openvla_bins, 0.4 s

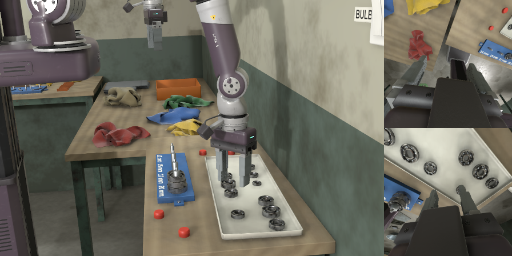R 97 115 1005, 3 96 28, 78 16 -61, 50. L -127 -284 1490, 4 96 29, 27 26 -93, 94. Base. Camera 473, -4 -96 -28

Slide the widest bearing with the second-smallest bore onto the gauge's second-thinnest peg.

180 157 106 128 128 129 135 128 128 128 128 128 128 255 128 128 128
